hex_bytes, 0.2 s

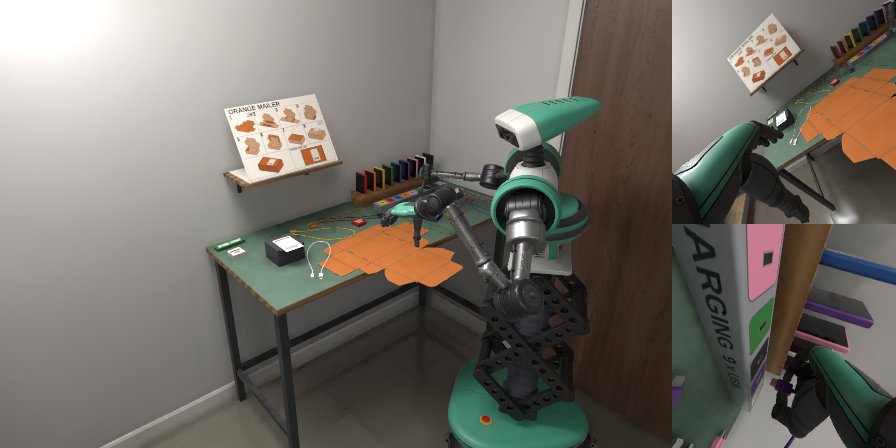R 478 841 2356, 73 41 54, -59 -1 80, 4, tips 18 33 106, 18 60 107, 6 45 63, -10 43 56, -22 42 51. L 178 638 1306, -17 96 21, 60 27 -76, 96, tips 15 12 123, 21 -106 124, 4 -106 125, -13 -107 122, -28 -104 102. Base. Camera 1763, -2 42 91, 100 4 0

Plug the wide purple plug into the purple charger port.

80080280C800800800FFF80080080080080080080080080E800800800800800800800800800800800800000800800800800800800800800800800800800800800800800800800
